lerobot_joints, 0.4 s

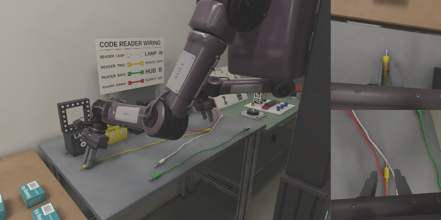R joints 9 23 -43 100 18 -111 119, 397 -187 72, -5 -41 -91, -99 13 0, 34. L joints 12 22 -12 74 7 -86 94, 497 404 17, -3 41 -91, 100 6 -1, 12. Torso joints 863. Base. Camera -233 684 476, 70 -64 -32, -68 -74 0
{"right_j1.pos": 8.9, "right_j2.pos": 22.9, "right_j3.pos": -43.5, "right_j4.pos": 100.5, "right_j5.pos": 18.2, "right_j6.pos": -110.5, "right_j7.pos": 119.2, "right_grip.pos": 30, "left_j1.pos": 11.7, "left_j2.pos": 21.6, "left_j3.pos": -11.9, "left_j4.pos": 73.7, "left_j5.pos": 6.5, "left_j6.pos": -86.4, "left_j7.pos": 94.0, "left_grip.pos": 11, "t1.pos": 863.4, "forward.pos": 0.0, "left.pos": 0.0, "turn_left.pos": 0.0}

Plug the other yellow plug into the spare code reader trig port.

{"right_j1.pos": 12.5, "right_j2.pos": 19.1, "right_j3.pos": -46.8, "right_j4.pos": 96.9, "right_j5.pos": 18.4, "right_j6.pos": -112.4, "right_j7.pos": 122.5, "right_grip.pos": 31, "left_j1.pos": 10.9, "left_j2.pos": 22.5, "left_j3.pos": -9.5, "left_j4.pos": 77.0, "left_j5.pos": 5.9, "left_j6.pos": -88.7, "left_j7.pos": 92.3, "left_grip.pos": 0, "t1.pos": 863.4, "forward.pos": -0.1, "left.pos": 0.0, "turn_left.pos": 0.0}
